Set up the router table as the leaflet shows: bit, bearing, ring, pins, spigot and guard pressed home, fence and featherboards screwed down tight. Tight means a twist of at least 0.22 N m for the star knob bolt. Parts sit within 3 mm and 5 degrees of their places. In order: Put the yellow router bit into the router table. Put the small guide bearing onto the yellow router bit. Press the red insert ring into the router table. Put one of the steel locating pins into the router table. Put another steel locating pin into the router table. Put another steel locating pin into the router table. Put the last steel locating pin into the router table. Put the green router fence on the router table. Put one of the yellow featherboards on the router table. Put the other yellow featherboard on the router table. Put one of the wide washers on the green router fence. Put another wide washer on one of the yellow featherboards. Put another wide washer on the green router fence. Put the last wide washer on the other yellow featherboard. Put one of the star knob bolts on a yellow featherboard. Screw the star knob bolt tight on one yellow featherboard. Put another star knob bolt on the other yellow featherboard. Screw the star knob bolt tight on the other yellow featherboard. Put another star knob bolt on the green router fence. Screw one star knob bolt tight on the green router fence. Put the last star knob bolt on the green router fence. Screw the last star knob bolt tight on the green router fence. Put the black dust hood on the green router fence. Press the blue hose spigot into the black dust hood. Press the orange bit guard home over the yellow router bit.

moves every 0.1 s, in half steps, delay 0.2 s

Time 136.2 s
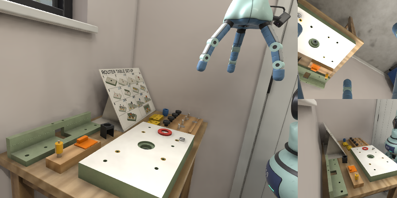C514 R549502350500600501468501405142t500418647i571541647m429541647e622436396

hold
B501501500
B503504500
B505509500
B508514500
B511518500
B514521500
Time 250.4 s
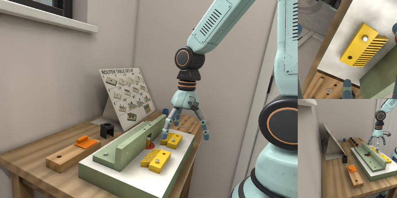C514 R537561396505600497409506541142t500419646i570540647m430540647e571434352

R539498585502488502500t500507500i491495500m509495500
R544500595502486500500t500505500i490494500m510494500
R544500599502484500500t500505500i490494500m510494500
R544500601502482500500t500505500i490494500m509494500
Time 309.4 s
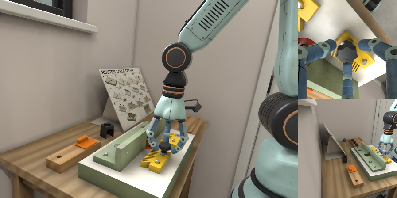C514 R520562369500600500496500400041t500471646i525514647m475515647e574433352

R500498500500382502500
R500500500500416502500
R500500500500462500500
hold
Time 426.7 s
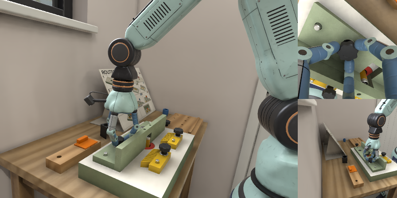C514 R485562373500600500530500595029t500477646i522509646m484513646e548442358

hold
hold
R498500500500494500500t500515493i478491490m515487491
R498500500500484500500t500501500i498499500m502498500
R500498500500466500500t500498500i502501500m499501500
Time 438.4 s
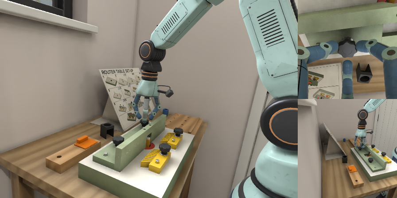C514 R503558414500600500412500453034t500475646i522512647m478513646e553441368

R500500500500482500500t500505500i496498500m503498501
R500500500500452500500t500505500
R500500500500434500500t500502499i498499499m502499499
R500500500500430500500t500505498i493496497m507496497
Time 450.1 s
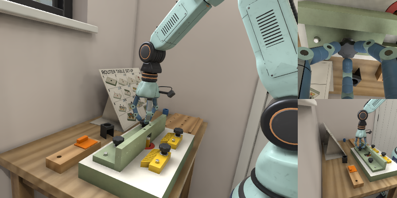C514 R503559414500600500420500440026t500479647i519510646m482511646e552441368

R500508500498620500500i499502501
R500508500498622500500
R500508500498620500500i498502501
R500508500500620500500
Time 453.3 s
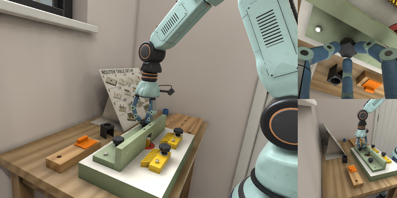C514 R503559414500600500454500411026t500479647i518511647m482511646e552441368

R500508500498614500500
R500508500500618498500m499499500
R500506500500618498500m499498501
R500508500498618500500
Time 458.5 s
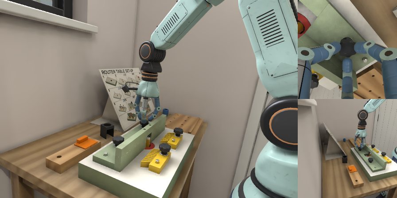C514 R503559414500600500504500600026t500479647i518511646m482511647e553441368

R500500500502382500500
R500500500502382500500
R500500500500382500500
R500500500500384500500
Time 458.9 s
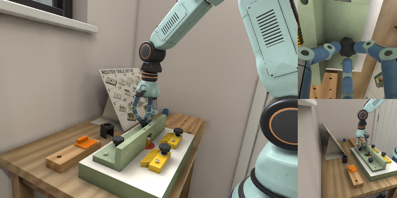C514 R503559414500600500424500565026t500479647i518510646m482511647e553441368

R500500500500382500500
R500500500502382500500
R500502500502384500500
R500502500500382500500
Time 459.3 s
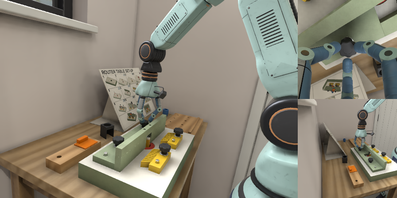C514 R503559414500600500402500482026t500479647i518510646m482511647e553441368

R500504500500384500500
R500506500500430500500
R500510500500502500500
R500510500500562500500
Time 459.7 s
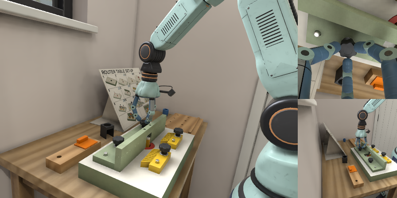C514 R503559414500600500448500414026t500479647i518511646m482511647e552441368

R500508500500598500500i501500501
R500508500500614498500
R500508500498618498500t500500499m499499500
R500508500498620500500
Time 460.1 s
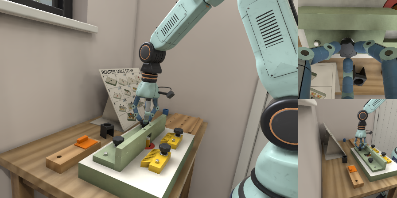C514 R503559414500600500414500450026t500479647i518510646m482511646e552442369

R502508500500622500500
R502508500500622500500m499499501
R500508500500620500500
R500508500498620500500i500501501
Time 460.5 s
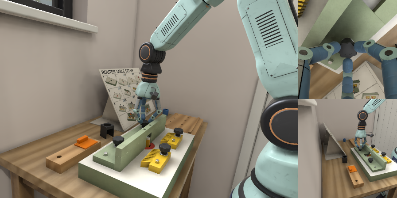C514 R503560414500600500407500536026t500479646i519510646m482511646e552442369

R500508500498618500500
R500508500500620498500i500502501
R500508500500620498500t500501501
R500502500498606500500
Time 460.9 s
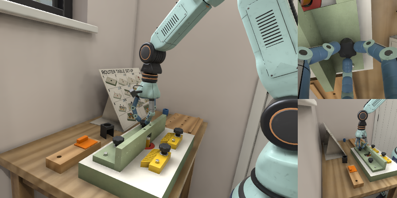C514 R503560414500600500469500595026t500478646i519510646m482510647e552442369

R500496500498582500500
R500496500500520500500t500502500
R500496500502444500500
R500498500502398500500i499499500
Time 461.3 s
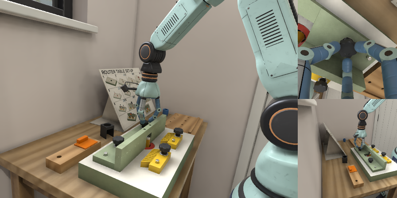C514 R503559414500600500534500594027t500478647i519511647m481510647e552442368

R500500500500384500500t500500499m501500500
R500500500500380500500t500499500
R500500500500380500500t500499500
R500500500500382500500
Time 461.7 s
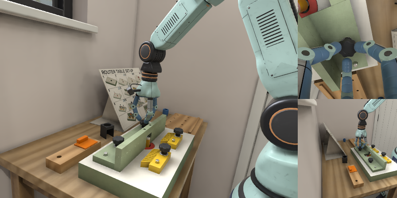C514 R503559414500600500461500592025t500480647i518511647m482510647e553441368

R500500500500384500500
R500500500502382500500
R500500500502382500500
R500500500500384500500
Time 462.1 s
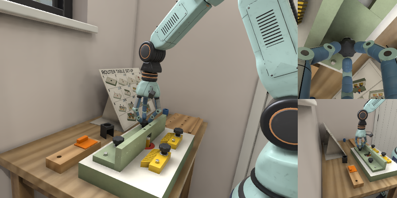C514 R503559414500600500404500526025t500479647i518511647m482510647e553441368

R500500500500384500500
R500502500500382500500
R500504500502382500500
R500504500502412500500
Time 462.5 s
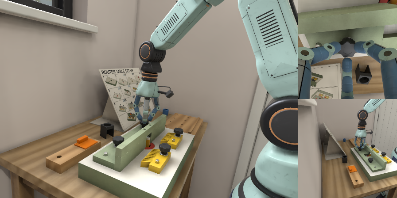C514 R503559414500600500419500442025t500479647i518511647m482510647e553441368

R500502500500462500500
Ri501499499m500501499
Ri501498499
Ri501498499m500502499
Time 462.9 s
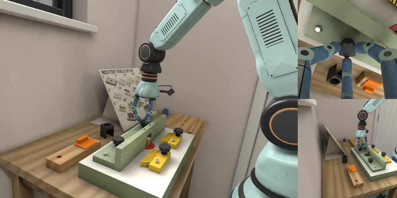C514 R503559414500600500458500409026t500479647i517512647m482509647e552441368

R500504500500516500500
R500508500500540500500
R500510500500570500500m500500501
R500508500500600500500
R500506500498614500500
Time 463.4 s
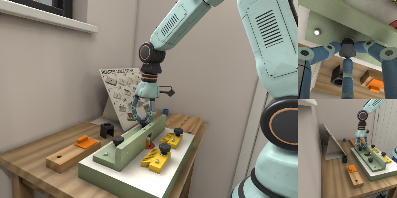C514 R503560414500600500446500416026t500479647i519510646m482511646e552442369

R500508500498618500500i499501501m500499501
R500508500498620500500
R500506500498618500500i498501501m499499501
R500508500498618498500
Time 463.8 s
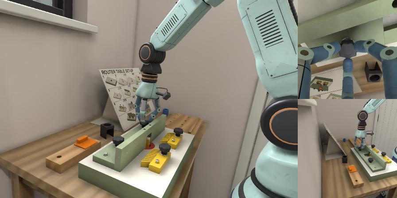C514 R503560414500600500402500482026t500479647i520509646m482511646e552442369

R500508500500618498500i498502501m499498501
R500508500500620500500
R500508500500618500500i497502500m499498500
R500508500498620500500m499499500
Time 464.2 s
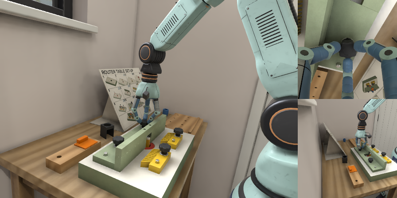C514 R503560414500600500424500565026t500479647i519509647m482511647e552442369

R500508500498618500500i497502500
R500504500500602500500i498502500
R500496500500578500500
R500494502500520500500i498502500
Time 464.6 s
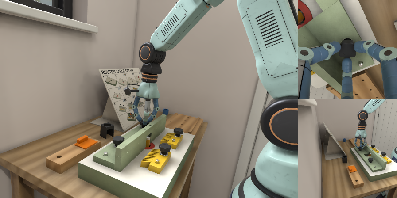C514 R503560414500600500504500600026t500479647i518510647m481510647e552442369

R500498502500444500500i498502500
R500500500500396500500i500499500m501500500
R500500500500384500500i501499500m501501500
R500498500500382500500
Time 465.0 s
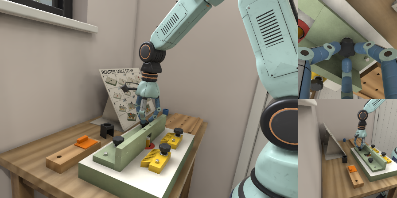C514 R503559414500600500515500599026t500479647i517512647m481510647e553441368

R500500500500382500500i501499500
R500500500502382500500
R500500500502382500500
R500500500500382500500
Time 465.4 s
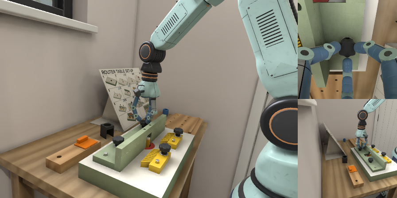C514 R503559414500600500433500574026t500479647i518511647m482511647e553441368

R500500500500382500500
R500500500500384500500
R500500500502382500500
R500502500502382500500
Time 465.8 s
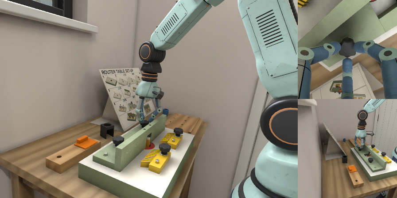C514 R503559414500600500400500493026t500479647i518510647m482511647e553441368

R500504498500384500500
R500508500500428500500
R500512500500500500500
R500514500500558500500
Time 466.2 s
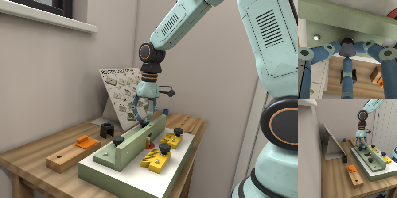C514 R503559414500600500442500418026t500479647i518510647m482511647e552442368

R500512500500592500500
R502510500500604498500m500499500
R500512500498610498500
R500512500498610500500
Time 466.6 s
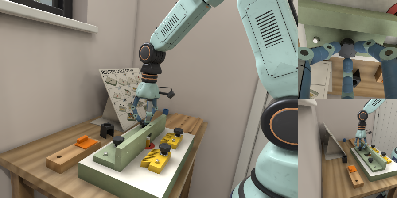C514 R503560414500600500421500438026t500479647i519510646m482511647e552442369

R502510500500610500500i499501500
R500510500500608500500
R500512500498608500500
R500510500498610500500i498501500
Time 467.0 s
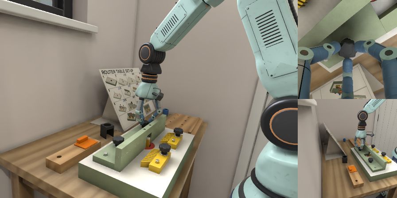C514 R503560414500600500401500515027t500479647i519510646m482511646e552442369

R500510500498608500500
R500510500500610500500i498501501
R500510500500608500500
R500510500498610500500
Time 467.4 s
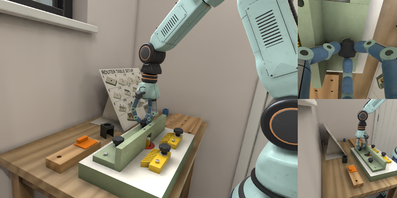C514 R503560414500600500443500582027t500479647i519510646m482511646e552442369

R500512500498610500500m499498501
R500512500500582500500t500501500i498501500
R500510500500538500500i497502500
hold
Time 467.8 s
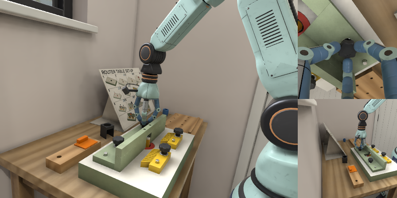C514 R503560414499600500520500598027t500479647i519510647m482511646e552442369

hold
R500502502t500494500i503506500m493501500
R500496502500496498500t500493500i504507500m492501500
R500496500500468498500t500493500i504507500m492502500
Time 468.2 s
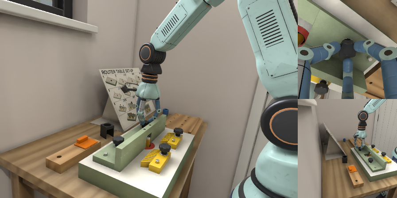C514 R503560414499600500535500594027t500479647i519509647m482512647e552442368

R500498500500438500500t500498500i503501500m497502500
R500500500500426500500m501502500
R500500500500422500500i501498500m502501500
R500500500500422500500
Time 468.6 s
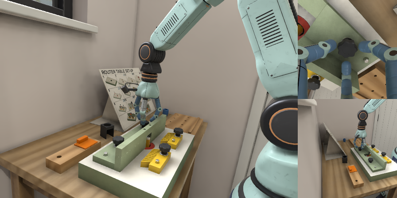C514 R503559414500600500511500599041t500471647i523516647m474513647e552442368

R500500500500426500500i500499500
R500506500500454500500
R500512500
R500512500
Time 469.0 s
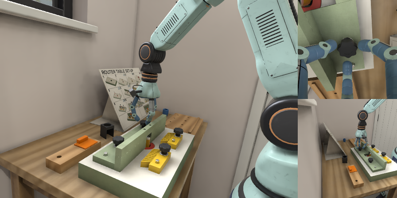C514 R503559414500600500454500589040t500472647i524514647m476514647e552442368

R500510500
hold
hold
hold
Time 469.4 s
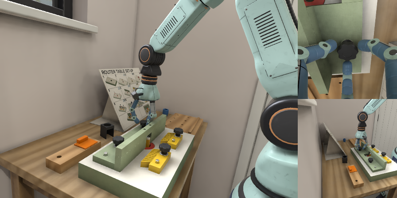C514 R503562414500600500449500586039t500472647i524514647m476514647e551442369

Rt500511500i491494500m509495500
Rt500507498i491495497m509495497
Rt500516493i480488490m520488490
Rt500518490i476486485m523487486
R500500500500512500500
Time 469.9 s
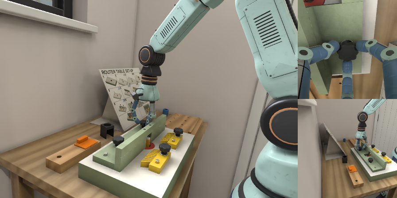C514 R503562414500600500449500586031t500477647i521512647m480512647e551442369

R500498500500534500500i477487487
R500498500500550500500t500517492
R500498500500556500500t500519490i473487484m523485485
R498498500500556500500t500522489i469487481m525483483
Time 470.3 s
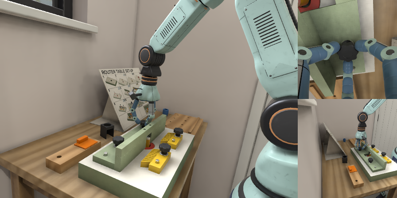C514 R503562414500600500464500593029t500478646i521510646m482512646e551442369

R498498500500558500500t500524487i466486478m527481480
R498498500500548500500m527480480
R498498502500532500500i465487478
R498498502500524500500i465488478m525479481
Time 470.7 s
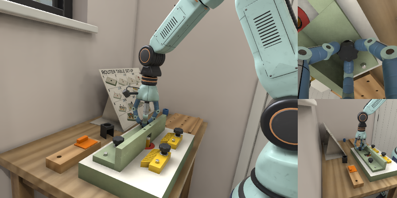C514 R503562414500600500505500600029t500478646i522508646m483513645e551442369

R498498502500520500500
R498498502500520500500i464490478m524478481
R500500500500494500500
hold
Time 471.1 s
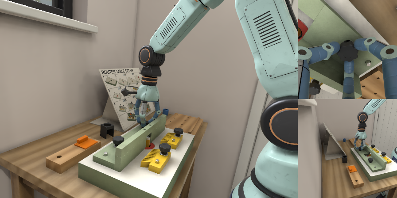C514 R503562414500600500522500597029t500478646i523508646m483513645e551442370

Ri464490478m524477481
hold
hold
R500500500500494500500t500512494i481493491m514488492
R500500500500482500500t500501500i499500500m501500500
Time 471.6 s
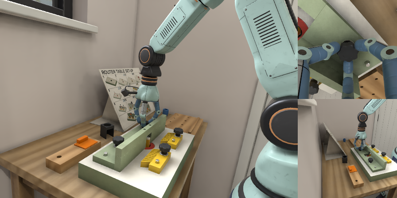C514 R503562414500600500517500598029t500478645i522509646m482512645e551442369

R500498500500464500500t500498500i502501500m499501500
R500492500500452500500t500496500i504501500m497502500
R500476500500468500500t500489500i509505500m491506500
R492462503t500487500i509506500m489506500
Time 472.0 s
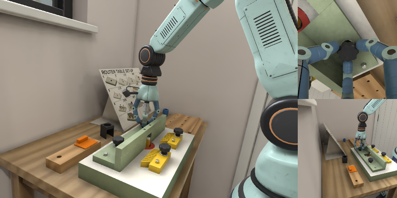C514 R503562414500600500497500600034t500476646i523511647m479513646e551442369

R461462509500508500500t500492500i506506500m491504500
R427470518500520500500t500497500
R408488523500528498500i500502500
R402504524500534500500t500500501
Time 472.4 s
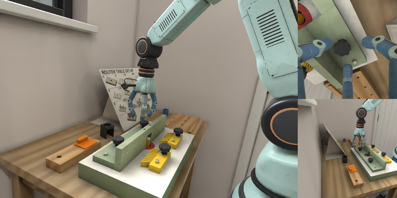C514 R497554415500600500493500600055t500464646i531517647m470518646e552442368

R400514524500538502500
R404520524500538502500
R415528519500532502500
R427534518500524502500
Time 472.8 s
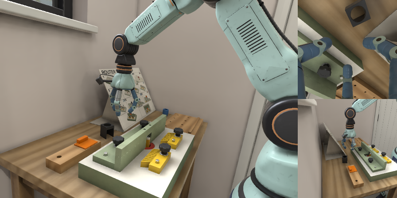C514 R476555421501600500519500598056t500464647i531518647m469518646e539450375

R453534512500514502500
R478528506
R492516501
hold
